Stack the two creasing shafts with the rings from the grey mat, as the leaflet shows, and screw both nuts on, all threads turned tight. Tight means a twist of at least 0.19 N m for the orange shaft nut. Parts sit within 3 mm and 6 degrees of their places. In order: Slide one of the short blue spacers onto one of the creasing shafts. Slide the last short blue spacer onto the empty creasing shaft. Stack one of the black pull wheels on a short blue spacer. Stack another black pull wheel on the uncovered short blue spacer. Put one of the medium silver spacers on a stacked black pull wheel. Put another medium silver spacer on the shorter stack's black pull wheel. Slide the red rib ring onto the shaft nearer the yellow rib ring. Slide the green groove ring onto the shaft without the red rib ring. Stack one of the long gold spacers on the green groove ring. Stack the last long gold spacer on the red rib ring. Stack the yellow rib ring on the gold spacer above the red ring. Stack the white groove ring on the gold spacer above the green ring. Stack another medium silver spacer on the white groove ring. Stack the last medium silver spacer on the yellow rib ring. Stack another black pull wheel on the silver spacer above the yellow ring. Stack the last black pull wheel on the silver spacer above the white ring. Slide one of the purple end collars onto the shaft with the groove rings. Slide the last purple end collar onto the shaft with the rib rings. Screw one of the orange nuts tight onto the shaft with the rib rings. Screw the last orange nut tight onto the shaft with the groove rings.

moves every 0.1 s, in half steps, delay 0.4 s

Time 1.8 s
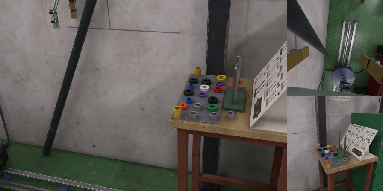C530 R386644707500600500467500405176e286496706

hold
B500500494
B500500479
B500500461
B500500448
B500500445
B500500451
B500500466
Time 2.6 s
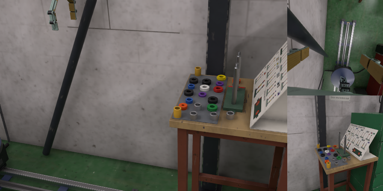C530 R385644695500600499462499408176e286496700

B500500485
B503500498
B508501502
B513503501
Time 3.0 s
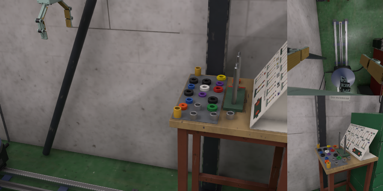C530 R382644667500600501450501413176e284496687

B518505500
B524506499
B530506499
B534507499
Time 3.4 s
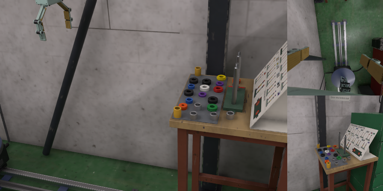C530 R384644664500600500449500414176e286496683

B539509500
B543510500
B547510499
B551511499
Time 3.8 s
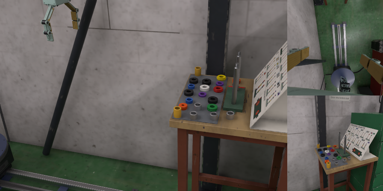C530 R394644660500600500449500414176e294496680

B555513500
B558513500
B561513499
B563514499
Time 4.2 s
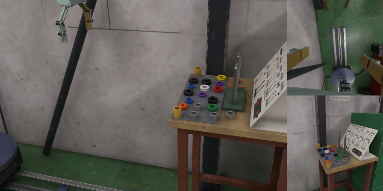C530 R415644653500600500449500414176e318496672

B566515500
B567515500
B568516499
B570516499
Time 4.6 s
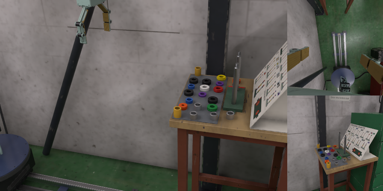C530 R441644644500600500448500414176e343496664

B571515499
B570516499
B569516499
B568516500
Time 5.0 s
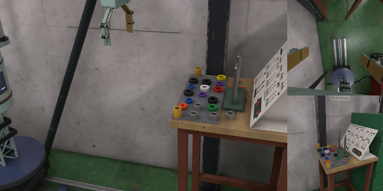C530 R466644636500600500448500414176e365496657

B567516500
B566515499
B564514499
B562514499
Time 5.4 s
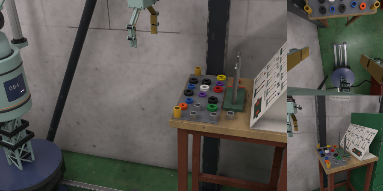C530 R499644624500600500448500415176e402496644

B558514500
B555513500
B551511500
B547511499
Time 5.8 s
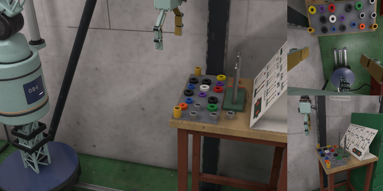C530 R526644614500600500448500415176e429496635

B543511499
B539509500
B535507500
B530507500
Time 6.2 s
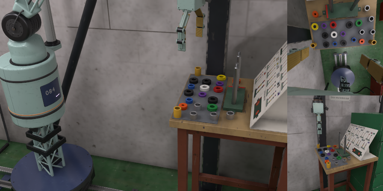C530 R548644607500600500448500415176e451496627

B524506500
B519504500
B513503499
B508502499
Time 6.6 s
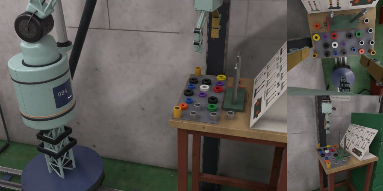C530 R563644602500600500448500415176e466496622

hold
hold
hold
hold
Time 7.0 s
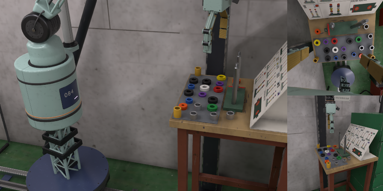C530 R569645600500600500448500415176e472496620

R498502501500502500460
R489516505500508500460
R478532508500514500460
R466550511500522500460
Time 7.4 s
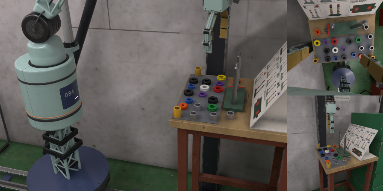C530 R569644599500600500448500415176e472496620

R457562515500528500460
R454568517500530500460
R451570517500532500460
R449572518500532500460
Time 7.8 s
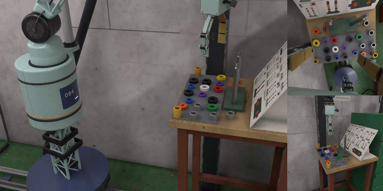C530 R565651601500600500439500421147e472496620

R449572518500532500460
R455566516500528500460
R460558513500526500473
R469542512501518502500
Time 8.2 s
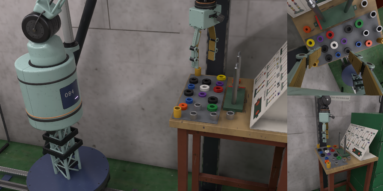C530 R556665604500600500423500436097e473497621

R478528508501510502500
R489514502
hold
hold
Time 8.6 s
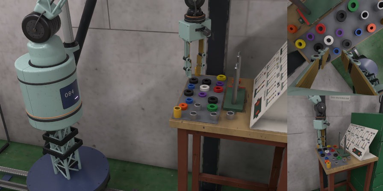C530 R546679608500600500411500454048e477500621

hold
R501518502
R501538502
R501548502500502500500
R498544501
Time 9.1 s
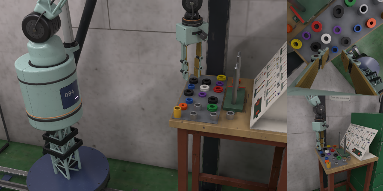C530 R545681608500600500410500456048e477500621

R498534501
R500522500
R500508500
hold
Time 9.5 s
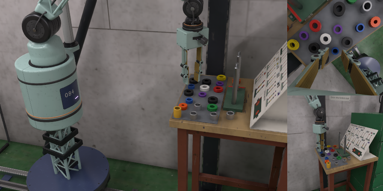C530 R545689609499600500410499456048e483506620

hold
R500500500500500500477
hold
hold
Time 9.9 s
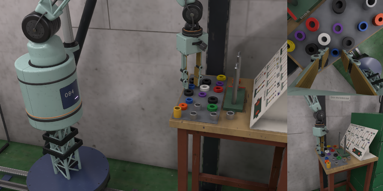C530 R545693609500600500410500456048e485507620

hold
hold
hold
R500496500
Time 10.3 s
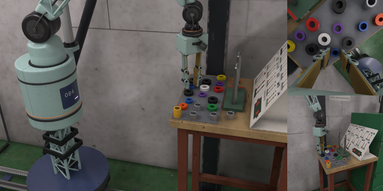C530 R545693609500600500410500456031e485507620

R500476500
R501452497
R509426489
R520414476
R531410464
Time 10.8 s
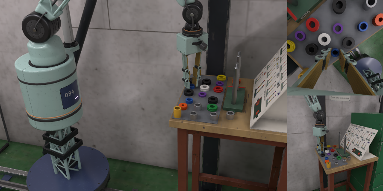C530 R545691609500600500410500456030e484506620

R540414456
R545416452
R545418449
R546420447
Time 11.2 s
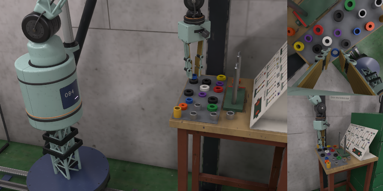C530 R548674604500600500410500456030e475498620

R549422444
R552428442
R556434437
R562448431
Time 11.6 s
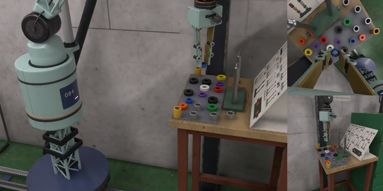C530 R558655593500600501410500456030e470496616

R565464426
R565486426
R562500431
R547510445
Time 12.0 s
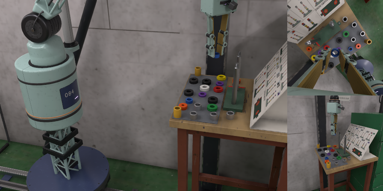C530 R570641580499600501410500456030e472498610

R531512464
R515506483
R507502493
hold
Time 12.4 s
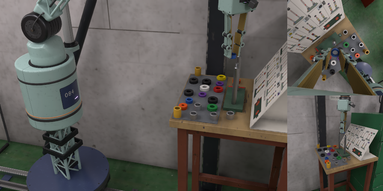C530 R582639566498600502410499456030e481508602

hold
R500516500
R500534500
R500544500
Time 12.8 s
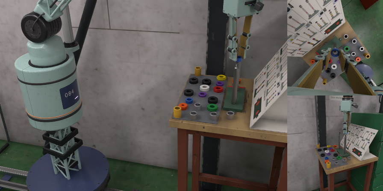C530 R584640564500600500410500456030e482510601

R498544501
R500554500
R500568500
R500582500
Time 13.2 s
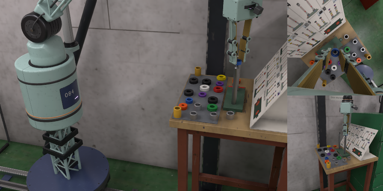C530 R584645564499600500410500456030e483511601

R498594501
R500600500
R500598500
R500586500
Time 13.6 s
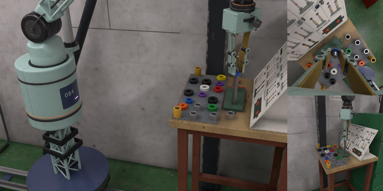C530 R584660564499600500410499456031e489517599

R500576500
R500554500
R500534500
R498514501
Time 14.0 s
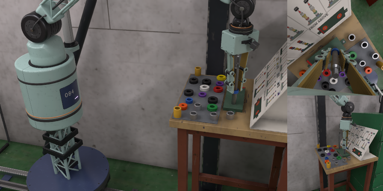C530 R584681564499600501410499456030e496526596

hold
hold
hold
R500500500500500500518
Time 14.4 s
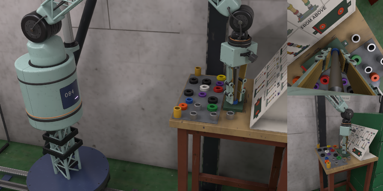C530 R584689564499600500410500456030e498530595

hold
hold
hold
hold
hold
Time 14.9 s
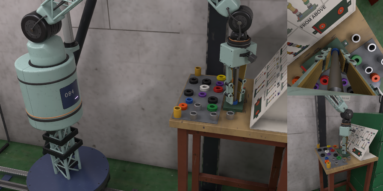C530 R584690564500600500410500456031e498530595

R499498503
R491486516
R481472532
R461458546500506500500
R442458550500514500500
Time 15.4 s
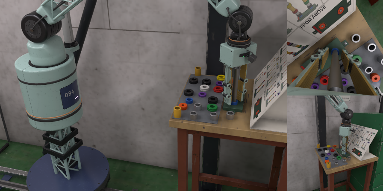C530 R584690564500600500410500456049e498530595

R418470537501520502500
R402486519501524502500
R395498507502524503500
R395502502502524503500
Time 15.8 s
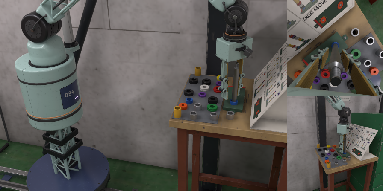C530 R578683571501600500409500459049e491519601

R402510499502522503500
R411512501503520505500
R431510502502514506500
R454510500501508504500
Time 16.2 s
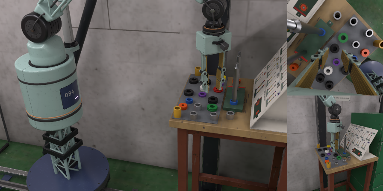C530 R560680576502600499404501473049e483509603

R478506500501504504500
hold
hold
hold
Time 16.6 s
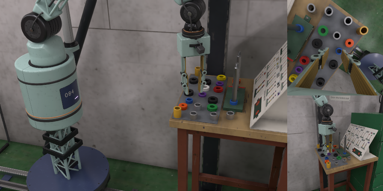C530 R540683576502600500401502488049e474502601

R500516500
R500534500
R500542500
R500538500
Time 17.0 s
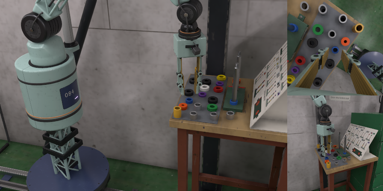C530 R538683576500600500401500489049e474502601

R500526500
R500518500
hold
R500502500
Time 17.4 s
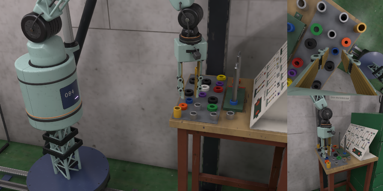C530 R538690576500600500401500489049e479507599

hold
R500500500500500500477
hold
hold
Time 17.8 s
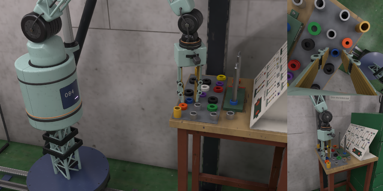C530 R538693576500600500401500489049e480508599

hold
hold
hold
R500496500
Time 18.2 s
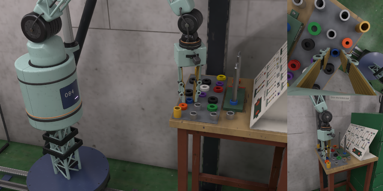C530 R538693576500600500401500489031e480508599

R500476500
R503452501
R512428504500494500500
R527416508500490500500
R541412513501488502500
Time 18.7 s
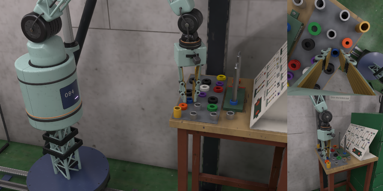C530 R538692576500600500401500489031e480508599

R555414516501486502500
R561418518501484502500
R564418519500484500500
R564420519500484500500
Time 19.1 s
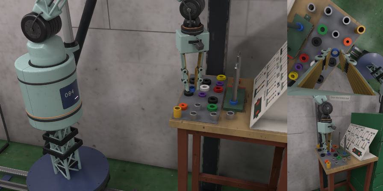C530 R543674578501600500401501483031e471499604

R567422520500486500500
R572428521502486499500
R579434523502486499500
R586450526502484499500
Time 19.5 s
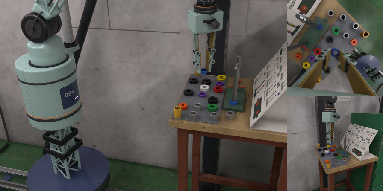C530 R557656582500600500404500472031e470496610

R591464527502484499500
R594484527499486498500
R586500526501488497500
R567510520501490497500
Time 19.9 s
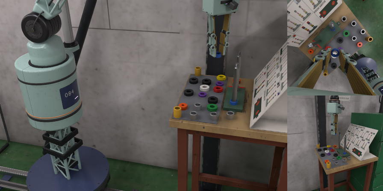C530 R573641586499600500408499461031e474499613

R545510513
R522506507501498494500
R507502503
R500500500
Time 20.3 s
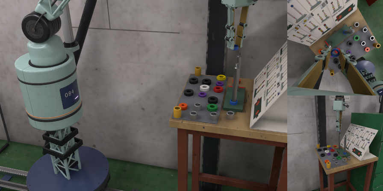C530 R589639591498600500411498454031e484507615

hold
R502504499
R502516499
R500532500
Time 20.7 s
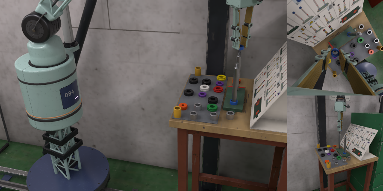C530 R593640592500600500412501452031e487510616

R500542500
R500544500
R500554500
R500568500
